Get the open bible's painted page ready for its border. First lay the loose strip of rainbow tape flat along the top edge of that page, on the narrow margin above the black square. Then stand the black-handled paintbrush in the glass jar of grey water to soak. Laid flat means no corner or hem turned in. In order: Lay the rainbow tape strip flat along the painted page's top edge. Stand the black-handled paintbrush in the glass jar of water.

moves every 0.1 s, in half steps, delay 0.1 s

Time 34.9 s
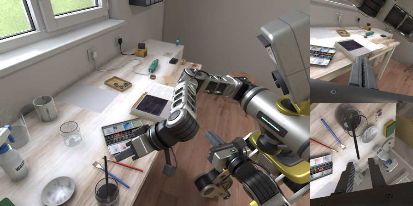C537 R482611333429570510448458426028e538582397 L552611361467513593594502533018e615634261

hold
hold
hold
hold
hold
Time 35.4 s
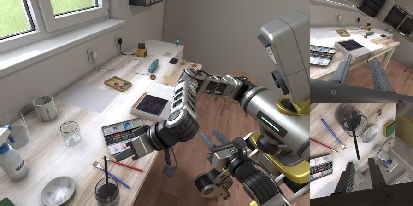C537 R482611333430570510448458426028e538582397 L552611361467513593594502533040e615634261

hold
hold
hold
hold
hold
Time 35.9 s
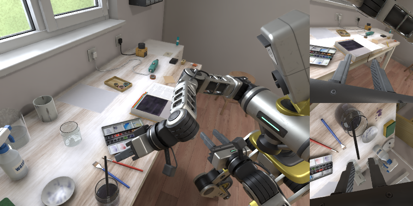C537 R482611333430570510448458426028e538582397 L552611361467513593594502533040e615634261

done
